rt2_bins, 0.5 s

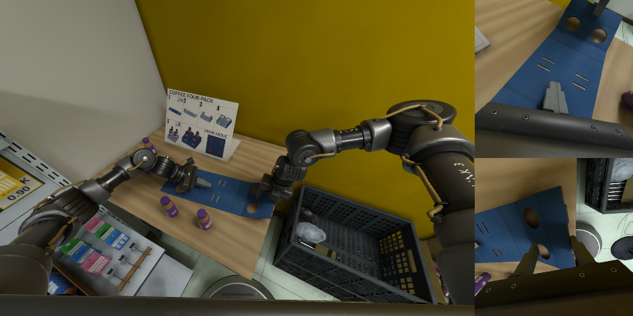R 446 -112 58, 6 20 -98, -28 -94 -21, 61. L 530 142 18, 3 -77 -64, -100 -2 -1, 0. Base. Head 1 47. Camera 128 -1 631, 69 1 -73, 2 -100 0

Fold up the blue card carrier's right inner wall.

0 133 145 153 128 128 128 115 128 128 128 128 128 128 254 128 128 128 128 128
